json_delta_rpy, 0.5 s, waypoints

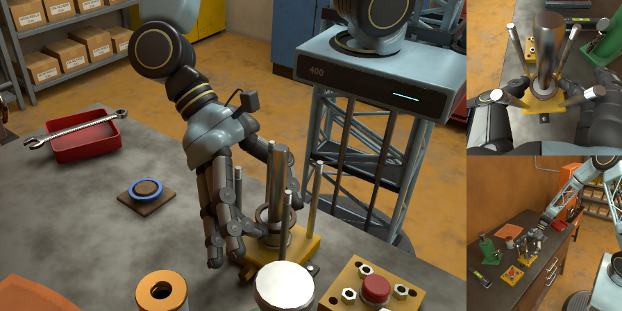R 620 115 980, 8 78 -62, 99 -11 -1, 53, tips 0 -39 176, 30 100 174, 0 37 178, -30 102 174. Base. Camera 1010 342 1398, -65 -49 -58, -61 79 0

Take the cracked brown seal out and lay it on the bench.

{"arm": {"position": {"x": -0.7, "y": -0.2, "z": 89.7}, "rotation": {"roll": 0.0, "pitch": -0.1, "yaw": 0.1}, "grip": 0.25, "thumb": {"thumb_x": 0.0, "thumb_y": 5.3, "thumb_z": -1.0}, "index": {"index_x": 0.0, "index_y": -2.0, "index_z": 1.0}, "middle": {"middle_x": 0.0, "middle_y": -8.1, "middle_z": -1.0}, "ring": {"ring_x": 0.0, "ring_y": 6.9, "ring_z": -4.9}}}
